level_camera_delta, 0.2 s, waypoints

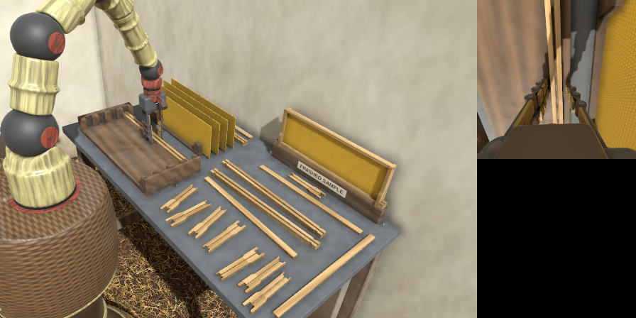R -265 851 1336, 0 100 0, 74 0 67, 38. Base. Camera 895, 5 58 82, 100 -8 0

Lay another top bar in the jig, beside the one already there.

R500494500 B500500500
